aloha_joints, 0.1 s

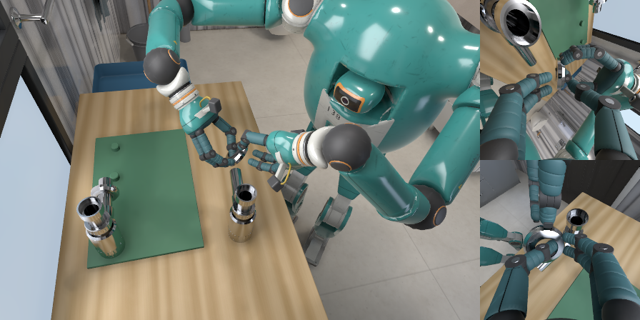R joints 63 79 -37 106 -56 64 -147, 471 -172 970, 2 75 -66, 100 -1 1, 6, tips 0 -12 144, 12 11 146, -12 11 145. L joints 74 12 -20 95 -108 94 -6, 454 -133 1002, -11 -74 -67, 28 -67 69, 24, tips 0 21 146, 12 -20 146, -12 -20 147. Torso joints 434. Base. Camera 853 57 1508, -56 -30 -77, -55 83 7
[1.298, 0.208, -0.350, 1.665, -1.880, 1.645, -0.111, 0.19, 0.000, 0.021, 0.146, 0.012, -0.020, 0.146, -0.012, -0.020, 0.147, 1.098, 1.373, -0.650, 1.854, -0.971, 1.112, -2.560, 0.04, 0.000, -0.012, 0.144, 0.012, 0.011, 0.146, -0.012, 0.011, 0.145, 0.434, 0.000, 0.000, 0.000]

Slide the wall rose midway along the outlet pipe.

[1.290, 0.194, -0.372, 1.654, -1.898, 1.623, -0.118, 0.19, 0.000, 0.021, 0.146, 0.012, -0.020, 0.147, -0.012, -0.020, 0.147, 1.098, 1.373, -0.650, 1.853, -0.971, 1.112, -2.560, 0.00, 0.000, 0.001, 0.138, 0.012, -0.001, 0.141, -0.012, 0.002, 0.142, 0.434, 0.000, 0.000, 0.000]
